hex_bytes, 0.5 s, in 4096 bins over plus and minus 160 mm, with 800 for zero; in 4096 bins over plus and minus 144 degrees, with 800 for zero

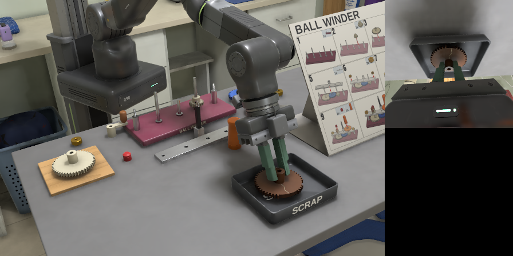R 132 498 704, 19 93 -32, 85 0 52, 21. Camera 543, -3 48 87, 100 7 0

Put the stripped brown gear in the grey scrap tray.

8317FB877800800800FFF
